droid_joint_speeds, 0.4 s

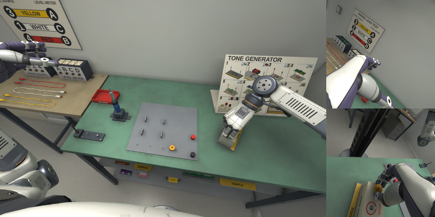R joints 63 49 -70 90 109 -94 -98, 462 -229 931, 0 0 -100, -73 69 0, 16, tips 15 32 124, 24 63 125, 5 62 124, -10 43 56, -22 41 51. L joints 17 33 46 140 53 -94 77, 442 400 1247, 76 -56 -33, -61 -79 -6, 96, tips 15 12 123, 21 -106 124, 4 -106 125, -13 -107 122, -28 -104 102. Torso joints 738. Base. Camera 126 12 1446, 64 10 -76, 15 -99 0

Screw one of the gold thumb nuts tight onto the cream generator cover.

[-0.34, 0.57, 0.18, 0.66, -0.32, 1.28, 1.77, 0.99, 0.000, 0.000, 0.000, 0.000, 0.000, 0.000, 0.000, 0.000, 0.000, 0.000, 0.000, 0.000, 0.000, 0.000, 0.000, 0.00, 0.00, -0.01, 0.00, -0.01, 0.00, 0.00, 0.00, 0.000, 0.000, 0.000, 0.000, 0.000, 0.000, 0.000, 0.000, 0.000, 0.000, 0.000, 0.000, 0.000, 0.000, 0.000, 0.000, 0.000, 0.000, 0.000]
